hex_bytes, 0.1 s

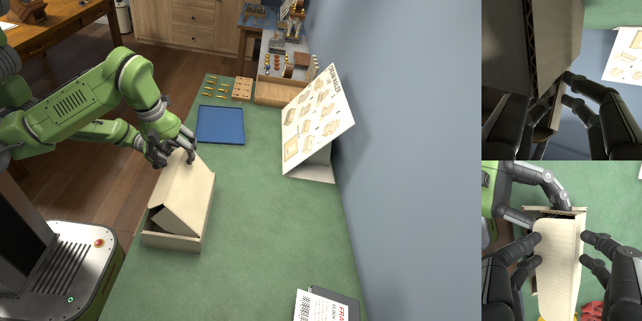R -110 493 494, 30 95 11, 95 -29 -5, 50, tips 18 -33 147, 18 32 147, -18 33 147, -18 -37 148. L -87 566 543, 92 2 -39, 39 2 92, 0, tips 18 6 146, 18 -6 146, -18 -8 147, -18 5 146. Base. Camera 1495, 8 70 71, 99 -12 0

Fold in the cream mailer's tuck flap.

7FA7FA81E84E74B8369B68008008008008008008008008008008157FC7FF7FB800800800800FF67FF81580E8007D482C8007D483380082D816800800800
